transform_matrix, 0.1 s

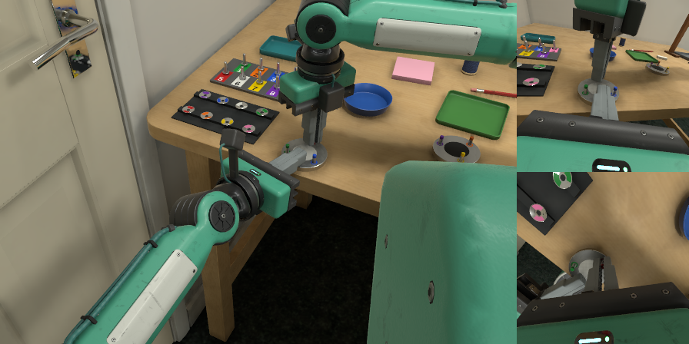R 410 -537 825, 0 0 -100, -46 -89 0, 5. L 409 -481 820, -15 -98 -14, -99 15 0, 0. Camera 146 62 1339, 39 -63 -68, -85 -52 0
right matrix: 0.889 -0.457 0.003 0.410 -0.457 -0.889 0.001 -0.537 0.002 -0.002 -1.000 0.825; gripper: 0.005
left matrix: -0.019 -0.989 -0.149 0.409 -0.137 0.151 -0.979 -0.481 0.990 0.002 -0.139 0.820; gripper: 0.000

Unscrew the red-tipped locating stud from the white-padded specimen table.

right matrix: 0.711 -0.703 -0.003 0.410 -0.703 -0.711 0.008 -0.537 -0.008 -0.004 -1.000 0.824; gripper: 0.020
left matrix: -0.020 -0.989 -0.149 0.410 -0.167 0.150 -0.974 -0.481 0.986 0.005 -0.168 0.810
